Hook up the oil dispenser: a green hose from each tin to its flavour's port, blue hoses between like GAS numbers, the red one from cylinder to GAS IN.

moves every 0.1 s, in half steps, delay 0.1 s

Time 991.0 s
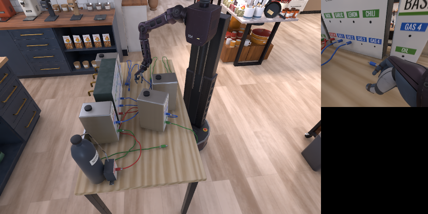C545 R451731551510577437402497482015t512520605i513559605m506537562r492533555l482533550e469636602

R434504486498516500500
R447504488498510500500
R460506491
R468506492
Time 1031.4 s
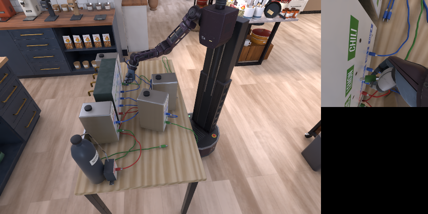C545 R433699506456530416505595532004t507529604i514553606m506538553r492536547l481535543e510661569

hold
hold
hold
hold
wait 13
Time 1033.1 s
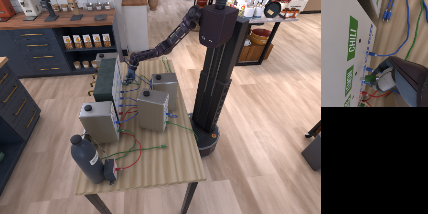C545 R433699506456530416505595532004t507529604i514553606m506538553r492536547l481535543e510661569

hold
R500498500501504496500
R498498498500510490500
R497496496501514484500
R495496497503516481500
R495496497502516479500e477476488
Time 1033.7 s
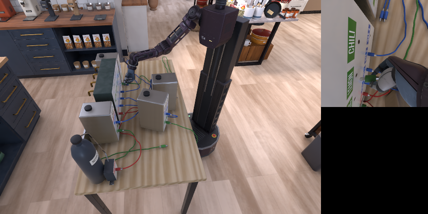C545 R432699506453534418513594531004t507529604i514553606m506538553r492536547l481535543e509660567

R495496497502516479500
R496496499503516483500e476474492
R498496498502512487500
R500496500502506491500
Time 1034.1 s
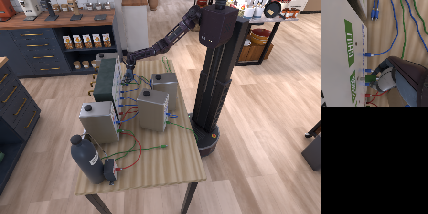C545 R430699506449542424529591530004t507529604i514553606m506538553r492536547l481535543e504655565

R502496500501502496500
hold
hold
hold
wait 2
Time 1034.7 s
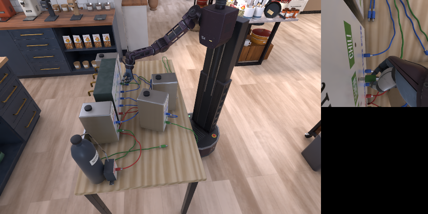C545 R430698506449544426533589530004t507529604i514553606m506538553r492536547l481535543e503654564

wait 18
R500500498
R496500499e490490502
R493498497e488486502
R492498500e488486500
R492498500
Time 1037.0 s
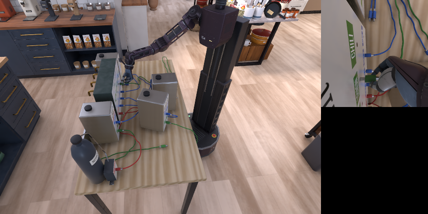C545 R429698506449544426533589530004t507529604i514553606m506538553r492536547l481535543e502652564

R492498500
R491498498t507517495i502481493
R489498498t508519493i503478491
R491498498500502500500t509522491i505475489
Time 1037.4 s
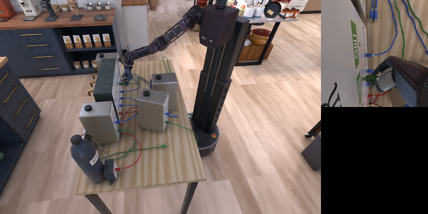C545 R427698506449544426533589530003t506530603i513553606m506538553r492536547l481535543e500650563

Rt510525489i505472487
Rt510526488i503470485
Rt511527487i506469484
hold
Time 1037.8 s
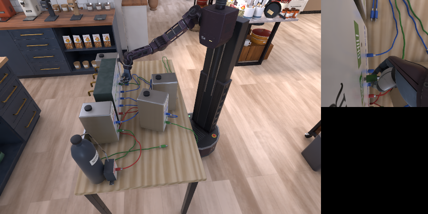C545 R426699506449544427534589530001t505532603i513553606m506538553r492536547l481535543e500649562

R500498500t510524489i505472486m500499501r500500501
R504502501t508510496i502484494m500499504r500498502l501498502
Rt508494501i500500499m499499507r500498505l500499504
R506502501t508488502i500506500m499499508r500498508l500498504
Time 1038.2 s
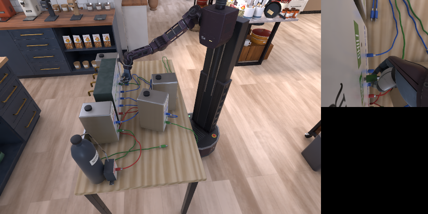C545 R426699506448544427534589530001t505531603i513553606m506537554r492535547l482535543e500650562

Rt509488502i499508500r500500508l500499503
R506500501t506490501i499506500l500500502
Rt502496500i500503500m500500502r500501504l501500501
Rt499500500i500499500m500500501l501500501
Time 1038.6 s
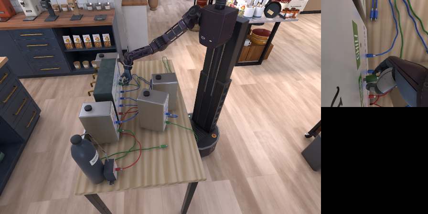C545 R427699506448544427534589530016t514519605i513560605m505536562r492533555l482533547e500650562

Ri500499500r499501502l501499502
hold
hold
Rl500500501
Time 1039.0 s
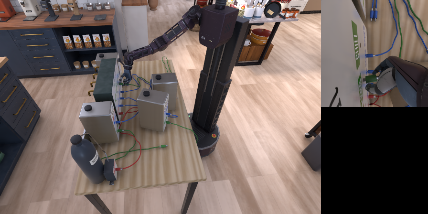C545 R427699506448544427534589530017t513519605i513560605m505536562r491534557l482533549e500650562

R502500502500500502500r500501500
R506500501500498508500
R511502502497494517500r500500499
R515506503497492525500
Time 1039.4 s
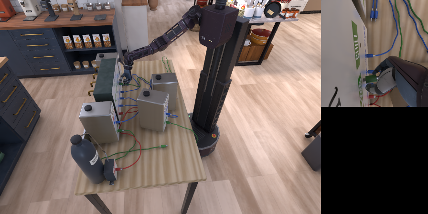C545 R427699506448543426532590530017t513519605i513560605m505536562r491534557l482533550e501651563

R517506503495492529500
R519506503496492531500
R519506503496490531500
R517506503497492529500
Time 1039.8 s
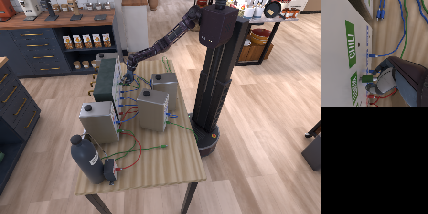C545 R429700506445532423513595529017t513519605i513560605m505536562r491533556l482533550e506657570

R515504501498494523500r501501500
R510502500499496515500
hold
hold
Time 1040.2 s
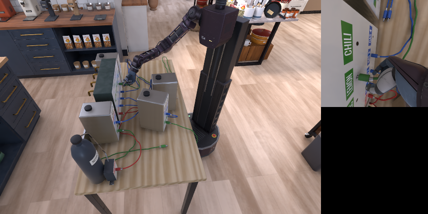C545 R432700507445522420497596528017t513519605i513560605m505536562r492534555l482533550e510661575

hold
Rr499501501
hold
hold
hold
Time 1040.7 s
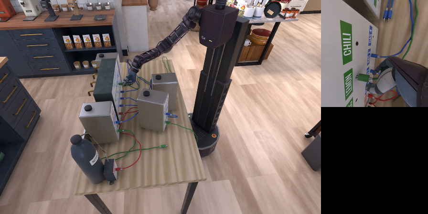C545 R432701507445522420496596528017t513519605i513560605m505536562r492534555l482533550e510661575

hold
hold
Rr500499500
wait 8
Rr500501500
hold
hold
hold
hold
hold
R502498498
Rt500506500i500494500
R500496498
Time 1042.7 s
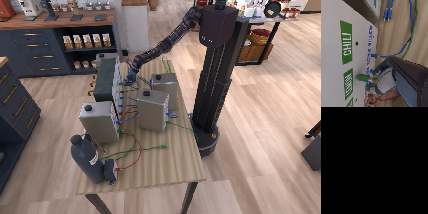C545 R432701507445522420496596528017t513519605i513560605m505536562r492534555l482533550e510661575

Rt500506500i500494500
Rt500506500i500494500
Rt500505500i501494500r500499500
Rt500505500i501494500
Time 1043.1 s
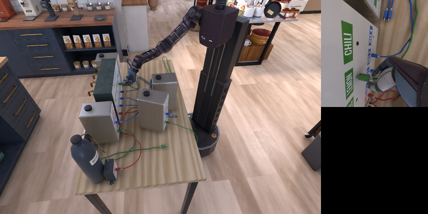C545 R432700507445522420496596528007t513525605i513553606m505536562r492534556l482533550e510661575

Rt500506500i501494500
Rt500506500i501494500
Rt500506499i500499499
Rt501510497i501489497
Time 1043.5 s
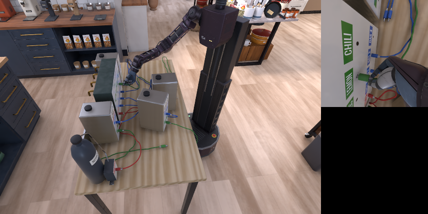C545 R432700507445522420496596528000t513530605i514549607m505536562r492534556l482533550e510661575

R502500498t502522491i503477490m500500498r500500498l500500498
Rt504531484i506467483m500500497
Rt504533482i507466480r500500497l501500498
R498498498m500500497l501500498
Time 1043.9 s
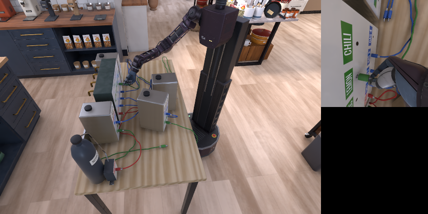C545 R432700507445522420496596528000t513532605i514547606m505536561r492534554l482533549e510661575

R495498497r500500498
Rm500500497r500500498l500500498
Rr500500498l500500498
hold
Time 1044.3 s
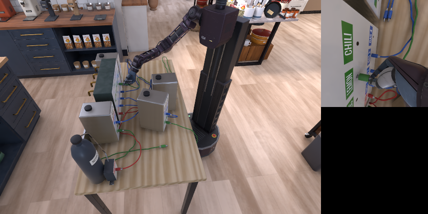C545 R432700507445522420496596528000t512533605i513547606m505536558r492534552l483533547e510661575

Rm500500497r500500498l500500498
hold
Rr500500498l500501498
Rm500501498r500501498
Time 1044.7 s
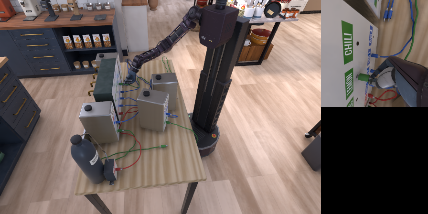C545 R432700507445522420496596528000t512533605i513547606m505537555r492533550l482533545e510661575

hold
hold
hold
Rr499501499l500501500
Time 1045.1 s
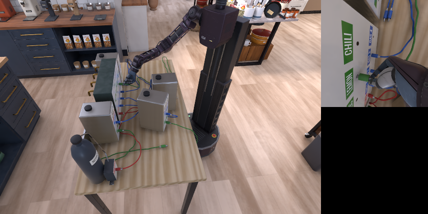C545 R432700507445522419496596528000t512533605i513547606m505538553r492534548l482534543e510661575

hold
hold
R493494497
R491490496
R489488496
